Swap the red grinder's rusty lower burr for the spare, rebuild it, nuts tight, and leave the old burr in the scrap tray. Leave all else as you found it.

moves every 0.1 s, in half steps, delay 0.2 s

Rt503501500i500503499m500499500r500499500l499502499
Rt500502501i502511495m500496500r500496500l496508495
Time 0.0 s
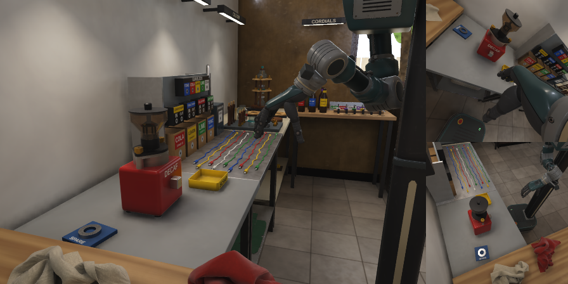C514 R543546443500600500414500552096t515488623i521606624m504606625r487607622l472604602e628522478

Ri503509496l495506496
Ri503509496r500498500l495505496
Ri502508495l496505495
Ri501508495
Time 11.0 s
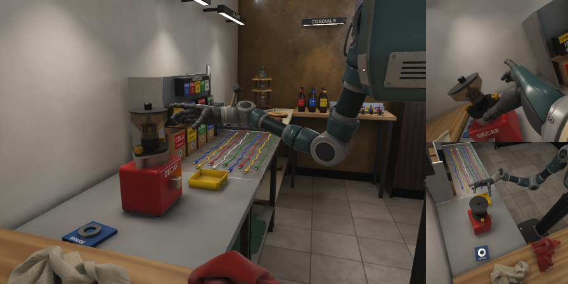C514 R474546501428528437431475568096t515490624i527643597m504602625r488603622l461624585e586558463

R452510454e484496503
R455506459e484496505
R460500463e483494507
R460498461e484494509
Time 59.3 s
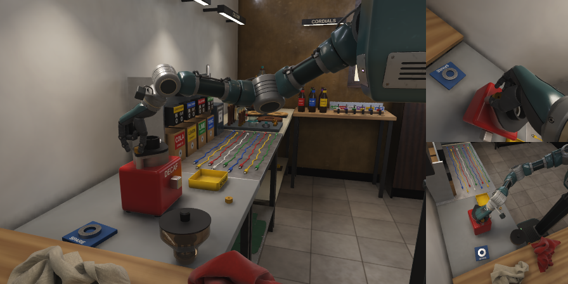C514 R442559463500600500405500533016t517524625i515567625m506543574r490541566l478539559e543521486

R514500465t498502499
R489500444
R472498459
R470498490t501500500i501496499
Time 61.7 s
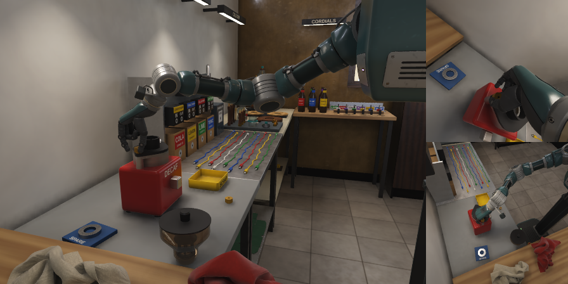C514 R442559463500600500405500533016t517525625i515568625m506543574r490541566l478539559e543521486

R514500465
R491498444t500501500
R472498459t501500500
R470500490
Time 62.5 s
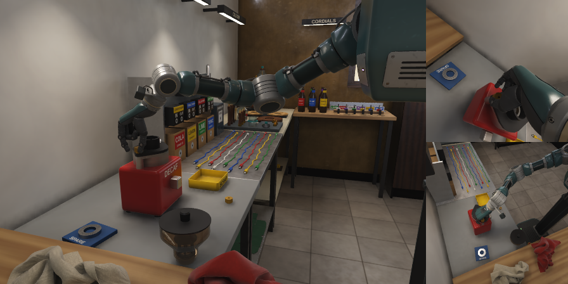C514 R442559463500600500405500533016t517525625i515568625m506543574r490541566l478539559e543522485

R515500467
R491498444t500501500
R472498459t501500500
R468498489
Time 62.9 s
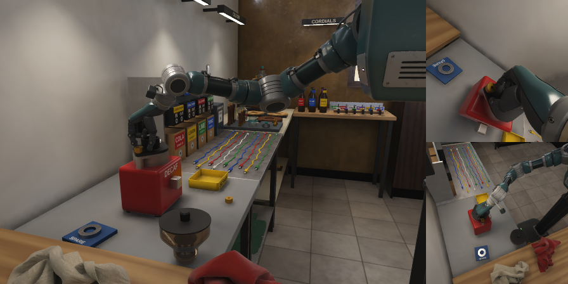C514 R447559465499600500406499533015t514526624i515570626m506543574r490541566l478539559e546522488

R487498532
R512498551
R533500539t497501500
R535500510t494504499
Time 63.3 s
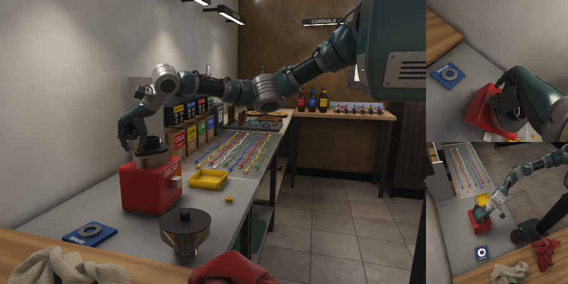C514 R442559463500600500405500533016t518525624i515568625m506543574r490541566l478539559e543521485

R515500467
R491498444
R472498459
R468498489
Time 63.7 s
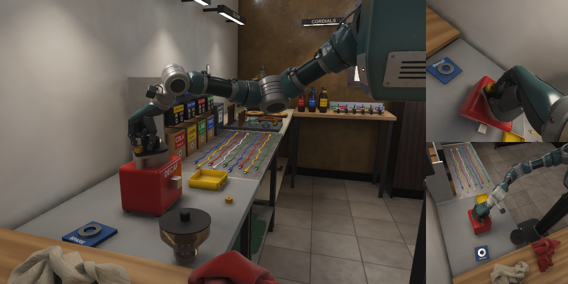C514 R448559467499600500406499533015t515526624i515568625m506543574r490541566l478539559e547523489

R487498532e497486509
R512498551t501500500e519490530
R533498539t498501500
R535500510t495505500
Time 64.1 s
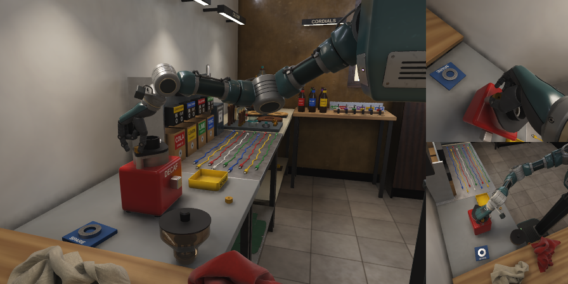C514 R442559463500600500405500533016t517524624i515568625m506543574r490541566l478539559e543521485

R516500465
R491500444t500501500
R472498459
R468498489
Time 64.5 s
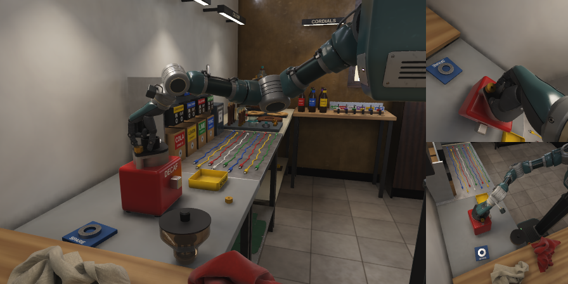C514 R447559465499600500406499533016t514526625i515571626m506543574r490541566l478539559e546522487

R487498532
R512498553
R533498539
R537500515t494505499
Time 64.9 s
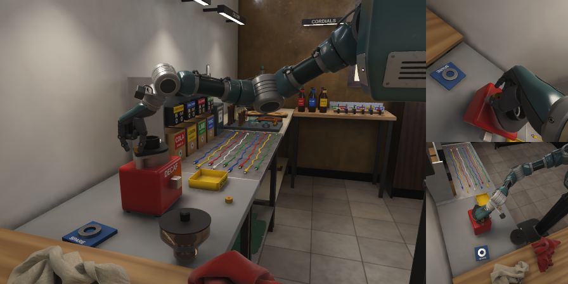C514 R442558464500600500405500532017t520523625i515568625m506543574r490541566l478539559e544521487

R525500494
Rt500501500
hold
hold
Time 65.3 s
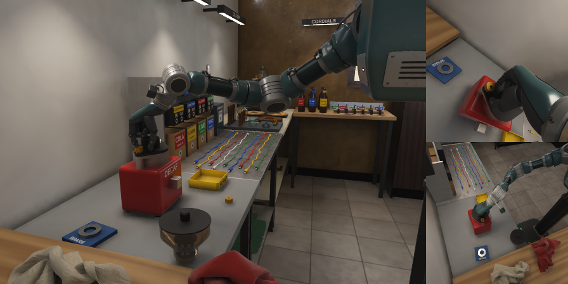C514 R448558468499600500406499533014t514526624i515568625m506543574r490541566l478539559e548523490

R493500470
R481500449e469496473
R470498458i500499500
R470498490
